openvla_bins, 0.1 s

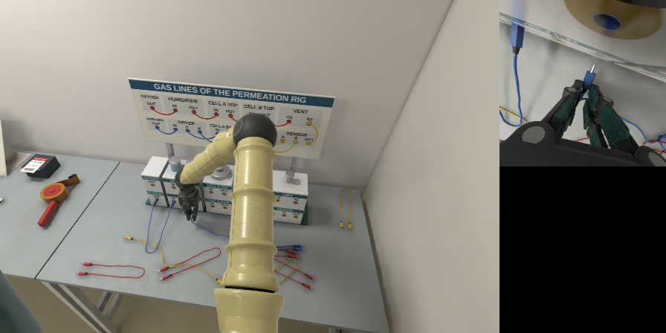R -263 218 1252, -3 73 68, 99 9 -5, 14. Camera 1945, 3 -73 -68

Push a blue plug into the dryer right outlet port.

128 128 128 128 128 128 0
